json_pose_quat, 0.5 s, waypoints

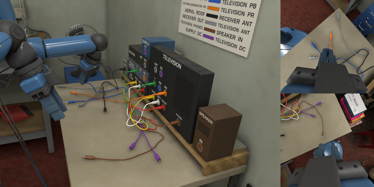R 257 -139 980, 41 -11 -91, -26 -96 0, 27. L 396 310 879, -28 37 -89, 80 60 0, 10. Base. Camera 235 -730 1308, 36 83 -43, 92 -38 5
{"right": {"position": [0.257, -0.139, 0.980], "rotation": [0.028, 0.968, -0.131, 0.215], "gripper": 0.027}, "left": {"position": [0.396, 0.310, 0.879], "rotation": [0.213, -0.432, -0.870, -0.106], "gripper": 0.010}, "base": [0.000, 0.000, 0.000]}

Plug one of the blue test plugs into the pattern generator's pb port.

{"left": {"position": [0.446, 0.298, 0.904], "rotation": [0.184, -0.704, -0.656, -0.199], "gripper": 0.000}}
